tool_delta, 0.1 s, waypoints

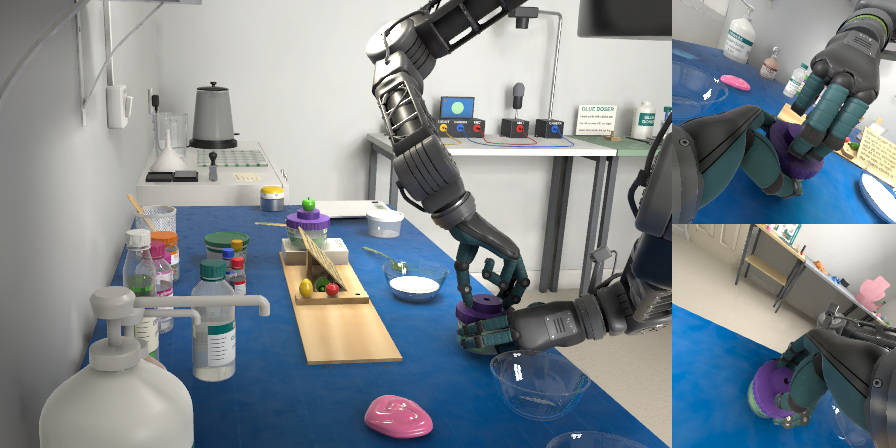R 235 359 972, -1 100 1, 100 1 -1, 36, tips 8 22 124, 25 71 125, 7 76 125, -10 43 55. L 238 408 964, -58 46 67, 76 1 65, 70, tips 15 -4 124, 24 -90 125, 7 -90 125, -10 -43 56. Base. Camera 433, 1 25 97, 100 -3 0

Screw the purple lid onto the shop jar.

R498500502500500530485t515534489i497486496m498481493r500500500 L501500500501500500486t503458492i498521499m499518497r500500500 B500500500
